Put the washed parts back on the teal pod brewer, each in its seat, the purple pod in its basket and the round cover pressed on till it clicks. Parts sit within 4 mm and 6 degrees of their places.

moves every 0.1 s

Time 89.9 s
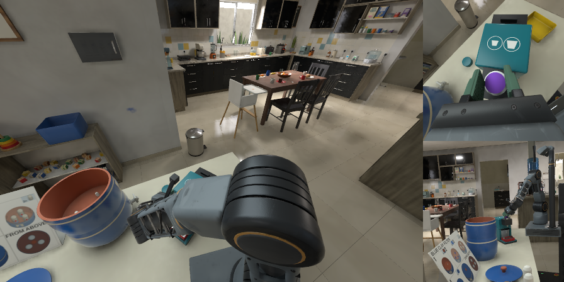C538 R464630326519562576597501475039e516541270

R500508500499500499518
hold
R500502500
hold
hold
hold
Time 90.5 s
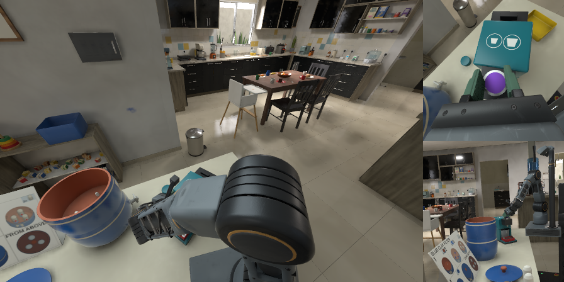C538 R465632326519563575597500475039e514542271

hold
hold
hold
hold
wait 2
R499488502
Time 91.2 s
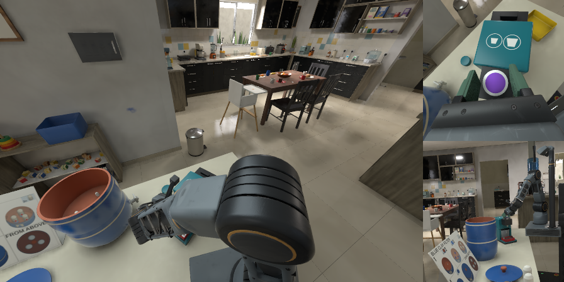C538 R464632326519563575597500475057e514542271

R497477505500500500527
R491474514
R484479526
R476488536
R473497542
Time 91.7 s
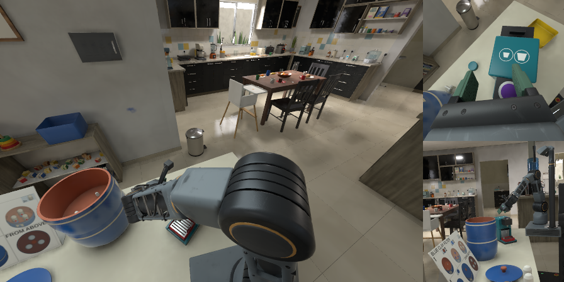C538 R458622336519563575597500475072e514542273

R471509543
R471518542501500501500
R473528538
R475535533
R477541528
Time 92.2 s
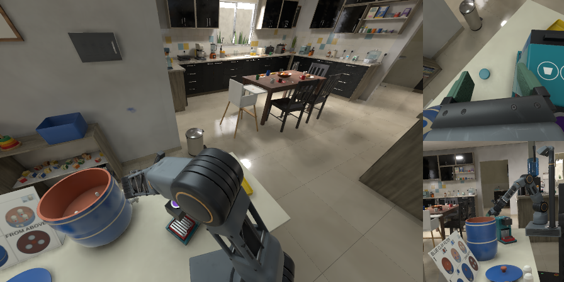C538 R444632356520563575597500474084e496552286

R479545525
R482548522
R483549519
R484550517
R485551517
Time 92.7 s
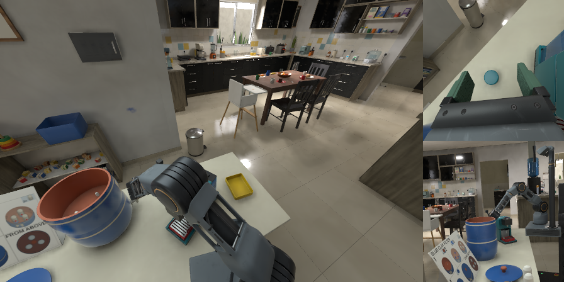C538 R434656367520563575597500474084e480569297

R487551517
R490548516
R494540513
R497532511
R499518506
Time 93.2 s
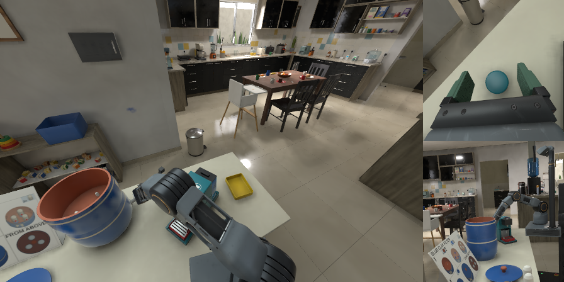C538 R430678375519563575597501475084e472588305

R500507502500499500500
hold
hold
R500510500
R500519500
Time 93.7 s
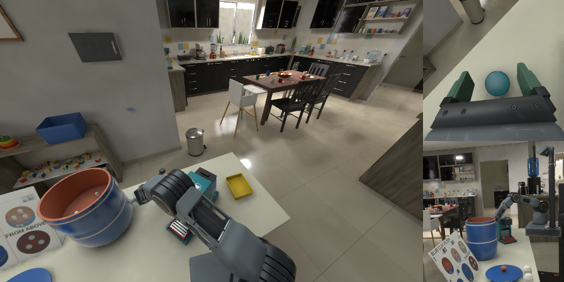C538 R430681376519563576597501475084e471590306

R500525500
R500522500
R500513499
hold
R500500500
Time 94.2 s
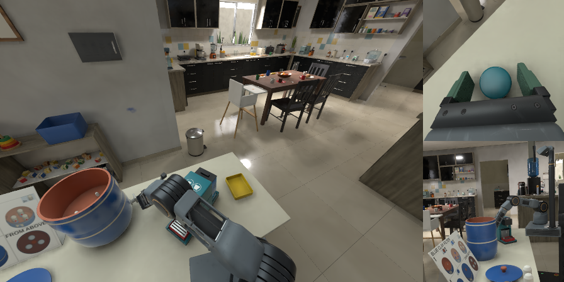C538 R430690375519563576597501475084e470596307

R501500500500500500460
R501500500500500500460
R500500500500500500460
R500500500500500500460
R500500500500500500460
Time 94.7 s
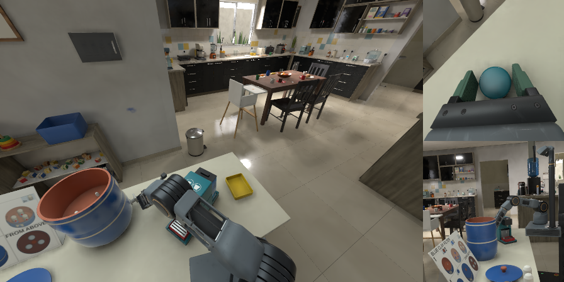C538 R430690375519563576597501475063e470596307

R500500500500500500460
R500500500500500500490
R500500500500500500490
R500500500500500500490
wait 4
R501485499
R503470496
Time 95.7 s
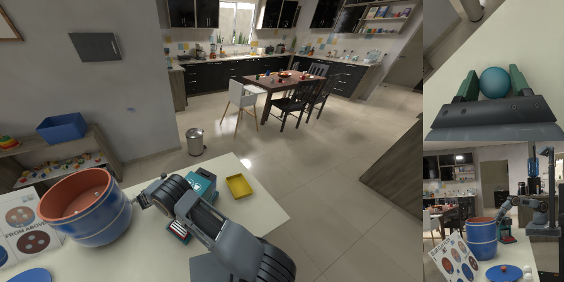C538 R430688375519563576597500475058e470595306

R505458493
R508456489
R510452486
R513448482
R514447480
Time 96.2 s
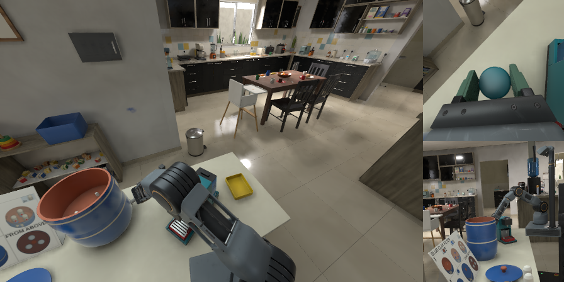C538 R434664369518563576597501476058e478574300

R515448479
R516449478
R517449476
R518451474
R520453472
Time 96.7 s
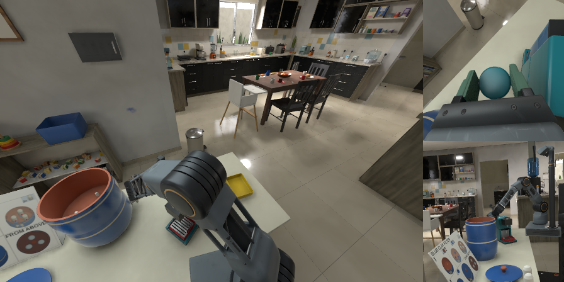C538 R443638357518563576597501476058e493554288

R522458469
R525462465
R527472460
R530482456
R531496457
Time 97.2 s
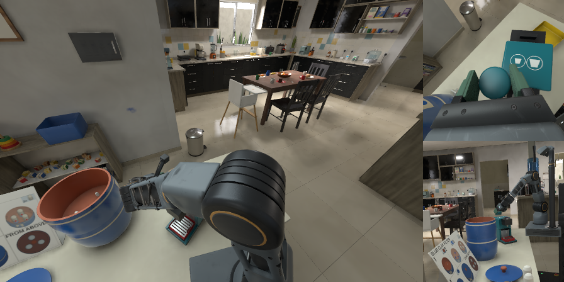C538 R454622341518563576597501476058e512542274

R528508462
R521518475
R512521488
R505516496
hold
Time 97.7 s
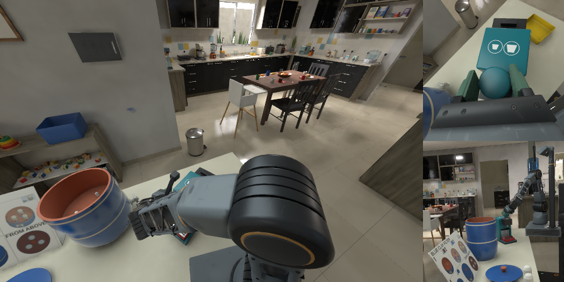C538 R465628327519563576597501475058e517541270

hold
hold
R499501498
R498503497
R498503497
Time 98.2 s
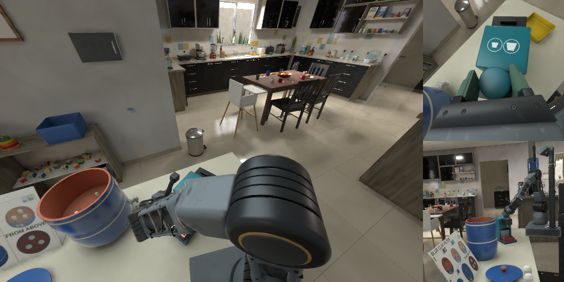C538 R465628326519563576597501475058e517541270

R499504499
R500507500
R501510500
R500509500
R500506500
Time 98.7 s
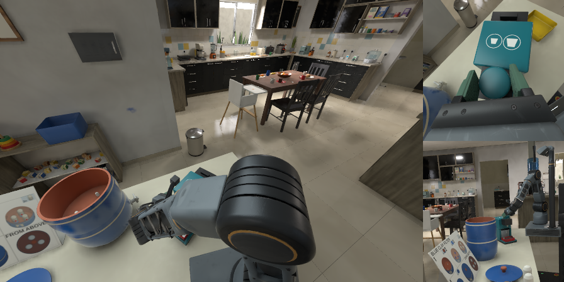C538 R465632326519563576597500475058e514542271

R500503500
hold
hold
R501504501
R501507501
R501509502
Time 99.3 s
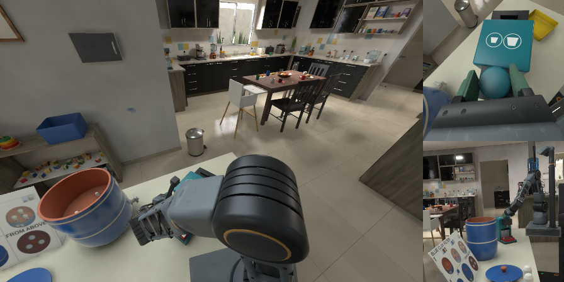C538 R464633326519562576597501475059e513542272

R501510502
hold
hold
R501505501
R501500500
R500499500
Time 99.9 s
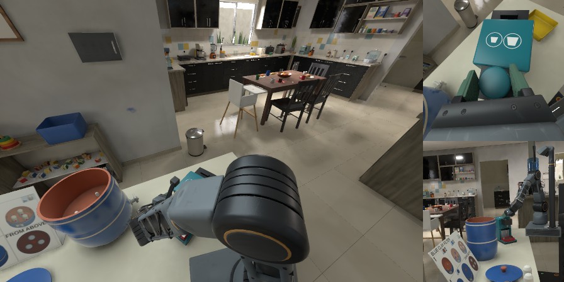C538 R465633326519562576597501475059e513542271

R500499500499500500500
hold
hold
R500498500499500500518
hold
R500498500500500500500
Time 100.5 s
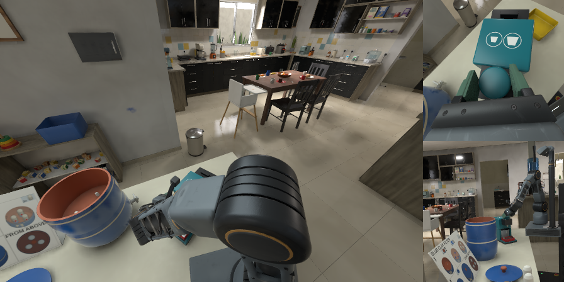C538 R465633326519563575597501475059e514542271

hold
hold
hold
hold
R501501500
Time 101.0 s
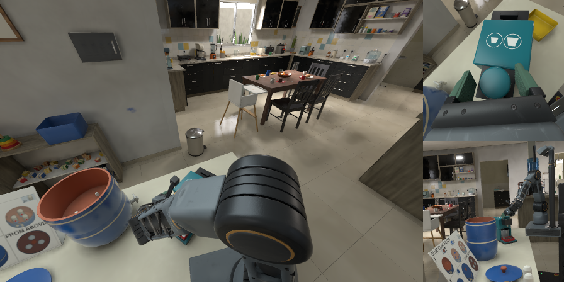C538 R464633326519563576597501475077e514542271

hold
hold
hold
R500487500
R500473498500499500517
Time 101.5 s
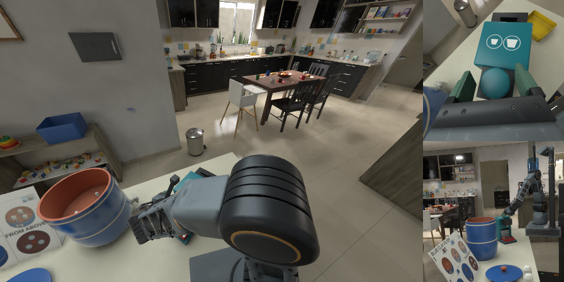C538 R465629326519563576597501475077e515542271

R499468488500496500500
R497471477500492500500
R494478463500487500500
R493484453500484500500
R492490447500482500500
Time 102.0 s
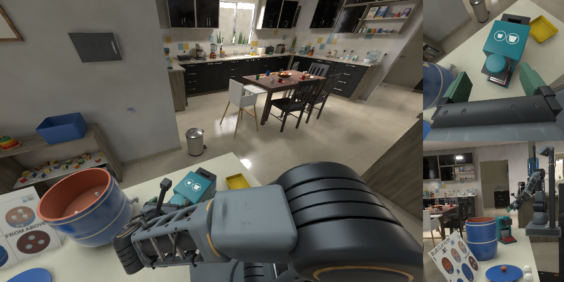C538 R462617309503563578600501495094e530539266

R491493445500481500500
R491495445500481500500
R491495446499482500500
R493497453499484500500
R495499463500487500500
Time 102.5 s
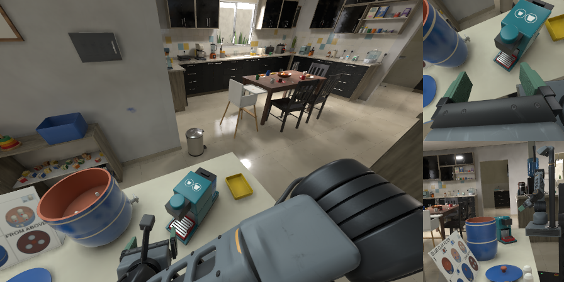C538 R458614282479563575596501527094e539539267

R497500480500493500500
R498500493
hold
hold
hold
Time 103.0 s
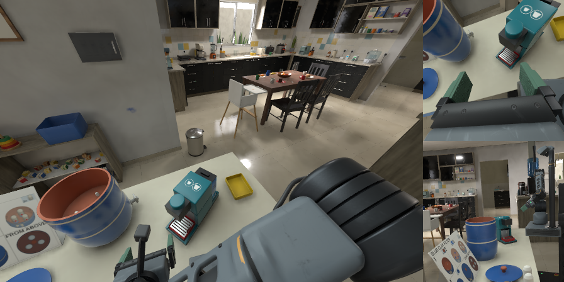C538 R458614279476563574595501530094e538539267

hold
hold
hold
hold
hold
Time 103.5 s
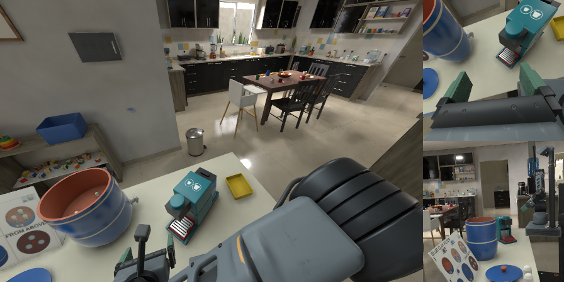C538 R458614279476563574595501530094e538539267

done
